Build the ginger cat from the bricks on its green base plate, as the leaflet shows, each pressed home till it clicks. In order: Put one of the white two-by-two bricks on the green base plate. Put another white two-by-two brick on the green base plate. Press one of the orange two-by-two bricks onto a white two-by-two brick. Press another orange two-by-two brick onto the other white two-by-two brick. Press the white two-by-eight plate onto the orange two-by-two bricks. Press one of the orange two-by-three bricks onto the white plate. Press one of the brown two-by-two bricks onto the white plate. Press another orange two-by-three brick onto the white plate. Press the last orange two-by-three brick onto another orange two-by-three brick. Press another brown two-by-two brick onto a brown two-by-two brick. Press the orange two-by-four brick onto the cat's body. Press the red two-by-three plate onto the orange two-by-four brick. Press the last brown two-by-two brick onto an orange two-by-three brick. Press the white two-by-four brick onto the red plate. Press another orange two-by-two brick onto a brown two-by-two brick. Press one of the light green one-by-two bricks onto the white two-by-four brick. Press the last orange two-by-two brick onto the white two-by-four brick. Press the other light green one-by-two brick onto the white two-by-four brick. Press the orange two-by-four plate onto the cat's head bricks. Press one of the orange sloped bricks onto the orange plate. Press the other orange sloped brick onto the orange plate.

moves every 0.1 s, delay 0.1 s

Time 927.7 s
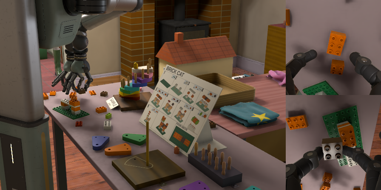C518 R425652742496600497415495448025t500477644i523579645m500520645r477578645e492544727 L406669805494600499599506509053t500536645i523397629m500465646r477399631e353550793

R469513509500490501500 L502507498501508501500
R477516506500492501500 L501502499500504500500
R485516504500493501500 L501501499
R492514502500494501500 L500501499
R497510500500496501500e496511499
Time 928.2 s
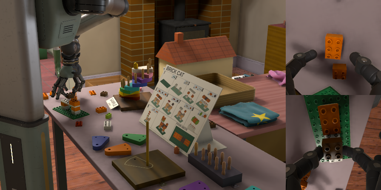C518 R411660747495600496424493435025t500477644i523579645m500520645r477578645e476550732 L406673805493600500600507498053t500536645i523397629m500465646r477399631e357552792

R500506499e501513497
R501503499e502510497
R500501498e502506498
hold
hold
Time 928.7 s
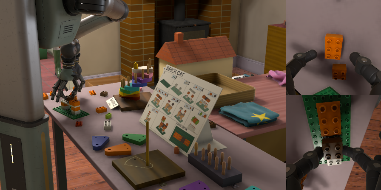C518 R411663747495600495426493433025t500477644i523579645m500520645r477578645e476555731 L406673805493600500600507498053t500536645i523397629m500465646r477399631e357552792

hold
hold
R502500497500499500500
R503501495501498500500
R503502495
R502502496500499500500
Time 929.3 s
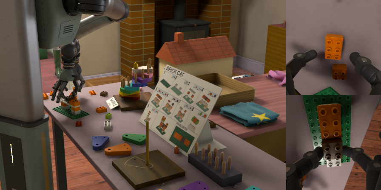C518 R412663746495600496427493432025t500477644i523579645m500520645r477578645e477556730 L406673805493600500600507498053t500536645i523397629m500465646r477399631e357552792

R501503497
R501503498
R501502499
R500501499
hold
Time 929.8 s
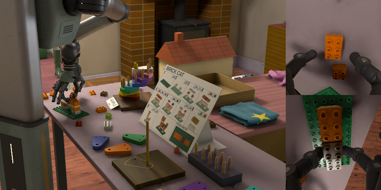C518 R412665746495600496427493432025t500477644i523579645m500520645r477578645e477557730 L406673805493600500600507498053t500536645i523397629m500465646r477399631e357552792

hold
R500504499501500500500
R501508498
R501509498
R501509499
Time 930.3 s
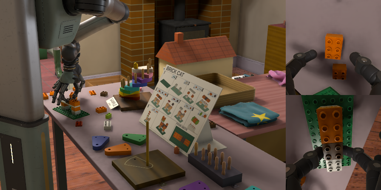C518 R412666746495600496427494432024t500478644i523579645m500520645r477578645e477557730 L406673805493600500600507498053t500536645i523397629m500465646r477399631e357552792

hold
hold
R501505498t500518493m500472488r500499500 L499507500t500498500m500501500r500498498
R501502498t500506498m500490497r500499500 L499514499t500495500m500505500
R501501498t500499500m500499500r500501500 L499514499t500492500m500508500
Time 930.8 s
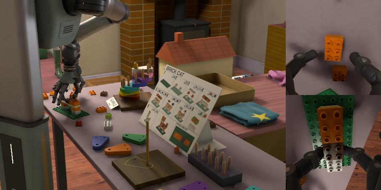C518 R412666746495600497427494432025t500478643i523579645m500521645r477578645e477557730 L406675805493600500600507498052t500536645i523397629m500466646r477399631e357553792

R501500498m500500501r500501500 L500510499t500489500m500511500
Rt500499500m500500501 L500506498t500488500m500511500
R501499498m500500499 L500503498t500497500m500501500
R500498498t500498500m500502499 Lt500493498i500503502m500510497r500499499
R500495499t500492501i500508496m500508500r500508496 Lt500484495i500506505m500524491r500502501
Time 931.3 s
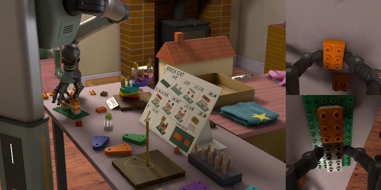C518 R412666745495600496427494432030t500475643i523579645m500523646r477579645e477557730 L406680805493600500600507498031t500525645i523397629m500476646r477400631e359556791

R501489499t500486501i500516491m500513501r500514492 Lt500475490i500506505m500536483r500504504
R502484499500501500500t500489501i500516490m500510501r500516490 Lt500475489i500506505m500535483r500506505
R505476498t500494501i500515490r500513491 L500497499t500474489i500506505r500505504
R509468498500502500500i500510493r500511492 L500495499500499500500t500475489i500507505m500535483r500505504
R515464498500502500500i500507495r500508494 L501491498500498500500i500507504r500504503
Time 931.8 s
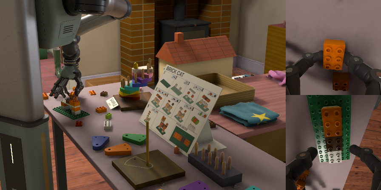C518 R414657746495600497427494432052t500464645i523598633m500534646r477596635e480553730 L406679805493600500600507498025t500522644i523406636m500480645r477407637e359556791

R521461498500502500500r500505496e525471496 L501487496501497500500i500507504m500536482r500503502
R528460497500502500500 L500482492501494500500i500507504e497488503
R534463496500503500500i500501499 L499478488500491500500i500507504e493487503
R540466496499503500500 L499475480500489500500i500507504r500501501
R543470496499502500500e536470480 L499474471500488501500e494497501
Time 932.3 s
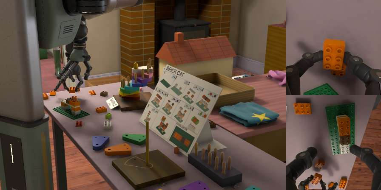C518 R426638745495600497424494436053t500464645i523602630m500535646r477602630e495538727 L406672803493600500600507507025t500522644i523416642m500480645r477411640e355551793

R546474496500502500500e534465477 L499475464500487501500i500504502e490493501
R548476496500502500500e536471472 L498478458500486500500
R549479496499502500500e536482469 L498482454499486500500
R550481496499503500500e532486468 L499485452499486500500
R550483495e530487466 L499490452500486501500
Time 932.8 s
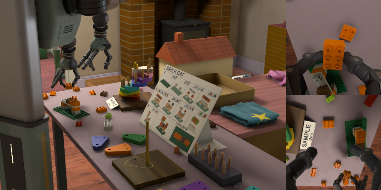C518 R454623743494600497421494439053t500464645i523602629m500535646r477602629e515524712 L405659780494600498594507534025t500522644i523421645m500480645r477413641e349548793

R551484495500502500500e528487464 L499494453500485501500
R551484494500503500500e525490464 L499499457500486500500
R551484494500503499500 L499505463500486500500
R550486493500502499500 L499510473499487501500
R551487492500502500500e513483466 L499513482499489500500
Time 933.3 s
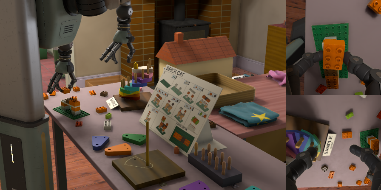C518 R483614740494600497418494443053t500464645i523602629m500535646r477602629e530517692 L405659757494600496581507558025t500522644i523421645m500480645r477413641e352552792

R550487491500502500500e510482468 L499512489500492500500
R550486489500502499500e509490470 L499510494500495500500
R549487488499503499500 L500506498500497500500
R549488487500503500500 L500503499
R549489486500502500500
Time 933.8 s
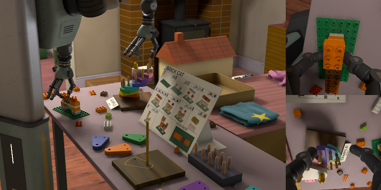C518 R511608735494600497416493447053t500464645i523602629m500535646r477602629e537511673 L405664754494600495574507567025t500522644i523421645m500480645r477413641e354558791

R550489485500502499500
R549490484500502499500e503498480 L499499500
R548490483500503499500
R548490482
R548491480499502500500
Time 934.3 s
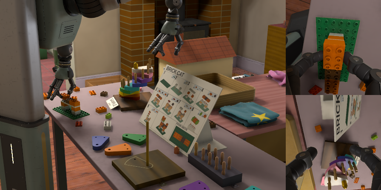C518 R539602726494600497413493450053t500464645i523602629m500535646r477602629e540511658 L405664754495600495574507567025t500522644i523421645m500480645r477413641e354558791

R547493479500503500500
R547497479500503499500e501501492
R545501478e500500497
R543506478500502499500
R541514478500503499500
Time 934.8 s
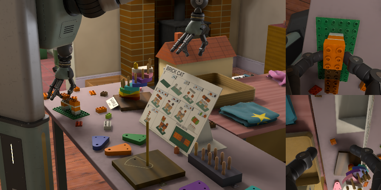C518 R565601715493600498412493454053t500464645i523602629m500535646r477602629e541513651 L405664753494600495574507567025t500522644i523421645m500480645r477413641e354558791

R537522478
R531531479499502499500
R524538481500503499500
R518543484500503499500
R512546486500502499500e503527507
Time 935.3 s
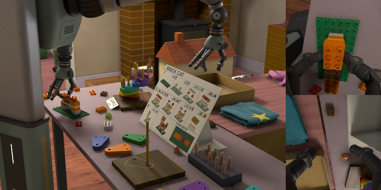C518 R582615705493600497410492458053t500464645i523602629m500535646r477602629e542520652 L405664754494600495574507567025t500522644i523421645m500480645r477413641e354558791

R506549489500502499500e504532504
R502551490500502499500e503535505
R499550491500502499500e499531506
R496550492501502499500
R495546494501503500500
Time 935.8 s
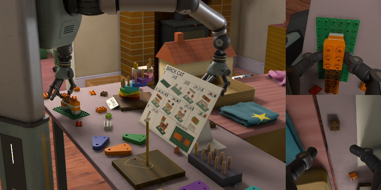C518 R586643698493600497408492461053t500464645i523602629m500535646r477602629e543536654 L405664754494600495574507567025t500522644i523421645m500480645r477413641e354558791

R493544495
R493537497500502499500
R493531497500502499500
R495522498
R496514498501501500500
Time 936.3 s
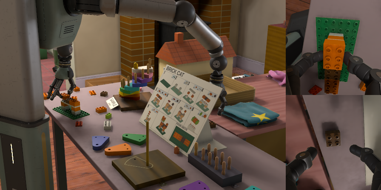C518 R583668696493600497406493466053t500464645i523602629m500535646r477602629e542549658 L405664754494600495574507567025t500522644i523421645m500480645r477413641e354558791

R497507499
R497503500
R498500500
hold
hold
hold
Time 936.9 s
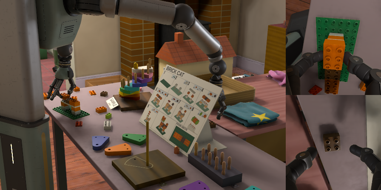C518 R583671696493600498406493466053t500464645i523602629m500535646r477602629e541552659 L405664754494600495574507567025t500522644i523421645m500480645r477413641e354558791

hold
R498498500 L498500500
R497498500 L497500500
R497498500
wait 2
R498499500
R498500500
hold
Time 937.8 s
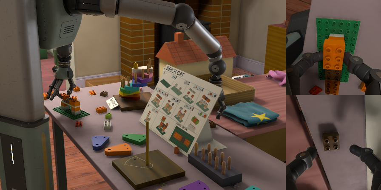C518 R582671696493600498406493466053t500464645i523602629m500535646r477602629e541552659 L405664754494600495574507567025t500522644i523421645m500480645r477413641e353558791

hold
hold
L501501498501500499500
L503502497501499498500
L502502496501499498500
L501503497500500498500
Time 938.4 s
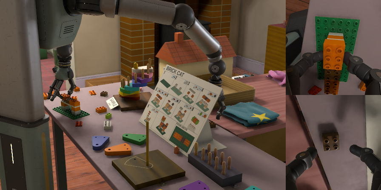C518 R582671696493600498406493466053t500464645i523602629m500535646r477602629e541552659 L406665753496600496574506567025t500522644i523421645m500480645r477413641e354559791

L501503498
L500503500
L499502500
hold
L499501500
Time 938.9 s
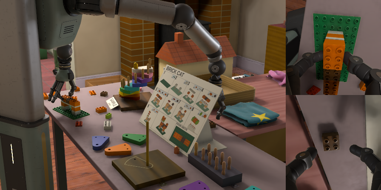C518 R582671696493600498406493466053t500464645i523602629m500535646r477602629e541552659 L406667752497600496574505567025t500522644i523421645m500480645r477413641e353560790

hold
hold
L499505500
L499510500
L499512500
L499512500
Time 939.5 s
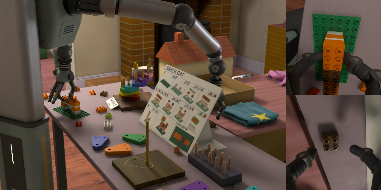C518 R582671696493600498406493466053t500464645i523602629m500535646r477602629e541552659 L407668752497600496574504567024t500521643i523421645m500479645r477413641e354561790

L499512499
L498511499
hold
hold
L498507499t500483494m500529489
L498504499t500494499m500511498
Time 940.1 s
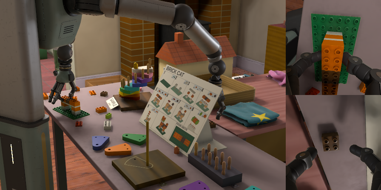C518 R582672696493600498406493466053t500464645i523602629m500535646r477602629e541552660 L407668753497600496574505567024t500520643i523421645m500478644r477413641e354561790

L499502499t500501500m500501500r500499500
L499501499m500500501
Lm500501500
Lt500501500m500501500
L498499499t500503500m500499500r500501501
L499497499t500509501i500492496m500493500r500495497
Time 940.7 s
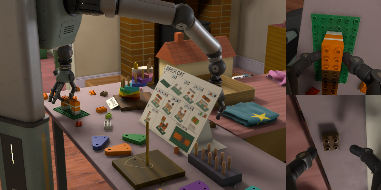C518 R582671696493600498406493466053t500464645i523602629m500535646r477602629e541552659 L407668753497600496574505567029t500522643i523421645m500475645r477413641e354561790

L499493500500499500500t500515501i500486492m500488500r500490493
L500489500500497500500t500512501i500485491m500491501r500489492
L502486499500492500500t500508501i500487491r500492493
L507484498500487500500t500503501i500489491
L515484498500482500500i500492493r500496497
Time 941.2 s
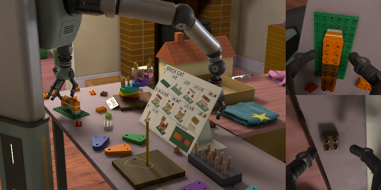C518 R582671696493600498406493466053t500464645i523602629m500535646r477602629e541552659 L407665753497600496571505570051t500534644i523408638m500466646r477404635e354559791

L525485497500477501500i500494496r500494495
L534489496500474501500e533497499
L541494495500472501500e542491498
L546501495499471501500r500498498e543497494
L547506494499470500500e540507489
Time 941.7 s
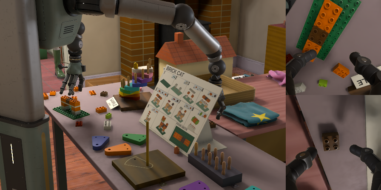C518 R582671696493600498406493466053t500464645i523602629m500535646r477602629e541552659 L421657751499600495537505593054t500536645i523398629m500465646r477399631e368556790

L545512494500470500500r500499499e535516486
L541516495500470500500r500498498e530520484
L533519496500471500500r500497497e524520484
L525520496500473500500
L517518497499476499500
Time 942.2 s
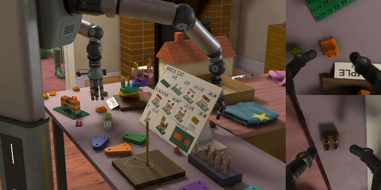C518 R582671696493600498406493466053t500464645i523602629m500535646r477602629e541552659 L447665748501600494476506597054t500536645i523398629m500465646r477399631e386564783

L509515499500480499500
L503511500500486499500
L501507499500491499500
L499504499
L499502499500498500500
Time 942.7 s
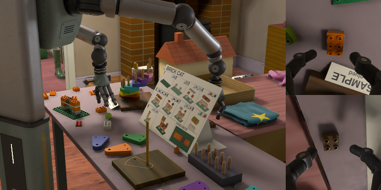C518 R582671696493600498406493466053t500464645i523602629m500535646r477602629e541552659 L453672748504600494445507584054t500536645i523398629m500465646r477400631e388571779

L499501500
L499501500
hold
hold
hold
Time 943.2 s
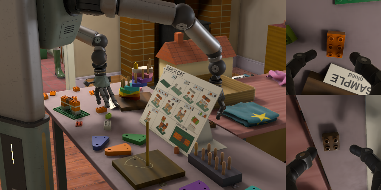C518 R582671696493600498406493466053t500464645i523602629m500535646r477602629e541552659 L453674748504600494444507583054t500536645i523398629m500465646r477400631e388572778

L499506500t500497500m500503500r500498498
L499512501t500493500m500507500
L499513501t500490500m500510500
L499510500t500488500m500511500
L499507500t500488500m500512500
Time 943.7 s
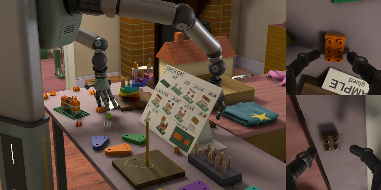C518 R582671696493600498406493466053t500464645i523602629m500535646r477602629e541552659 L453678748503600494444507583040t500530645i523398629m500472646r477400632e388574777

Lt500493499i500501501m500509498r500498498
Lt500499500i500499500m500499500r500497497
L498500500t500490497i500502502m500515495r500498499
Lt500480492i500505505m500529487r500501501
Lt500474488i500508506m500538480r500505504
